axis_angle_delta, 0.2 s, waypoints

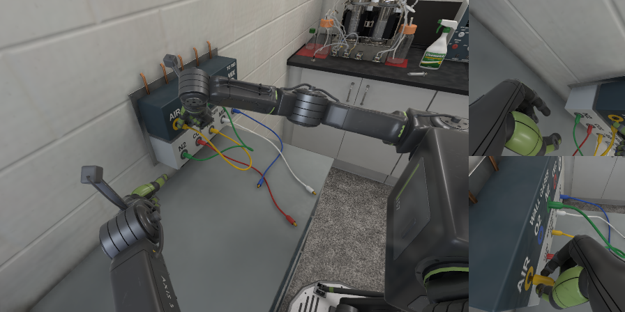R 689 -74 288, 63 15 -77, -15 -94 -30, 3, tips 13 34 125, 16 59 127, 7 45 63, -10 43 56, -22 42 51. L 610 148 284, 15 -95 -27, -75 -29 60, 17, tips 15 -24 124, 15 -69 125, 7 -43 74, -10 -40 66, -21 -39 59. Base. Camera 266 400 694, 35 -66 -66, -90 -44 -4

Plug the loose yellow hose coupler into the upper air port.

right position: 0.3 0.1 -0.1; rotation: 0.30 -0.83 0.46 0.2; gripper: 0.0; thumb: 0.4 1.4 -0.4; index: 0.3 -1.7 -0.6; middle: 0.0 0.0 0.0; ring: 0.0 0.0 0.0; little: 0.0 0.0 0.0
left position: 0.0 0.0 0.0; thumb: 0.0 0.0 0.0; index: -0.1 0.0 0.0; middle: 0.0 0.0 0.0; ring: 0.0 0.0 -0.1; little: 0.0 0.0 0.0
base: 0.0 0.0 0.0
